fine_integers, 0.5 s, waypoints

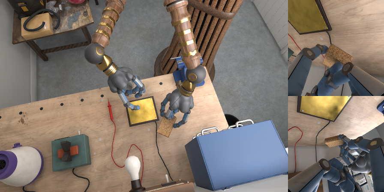R 745 7 215, 2 73 -68, -46 61 64, 0, tips 0 34 118, 53 0 179, 0 -3 154, -53 0 179. L 727 170 115, 53 -3 -84, -81 25 -52, 0, tips 0 -32 116, 43 1 187, 0 7 152, -39 1 186. Camera 991 217 1047, -30 -22 -93, -54 84 -3
74456,651,21539,-6287,26329,11352,0,0,3379,11838,5264,3,17893,-2,-307,15419,-5264,2,17893,72743,17012,11531,-16213,21185,-5021,0,0,-3236,11624,4295,147,18733,21,725,15238,-3938,83,18584

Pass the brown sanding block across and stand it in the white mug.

74430,732,21530,-6288,26332,11345,0,0,3410,12130,5227,3,17884,-2,-966,14851,-5227,2,17884,72598,15843,14131,-12019,24561,-5591,60,0,-3317,11872,3675,154,18571,-28,1384,14552,-3201,89,18392
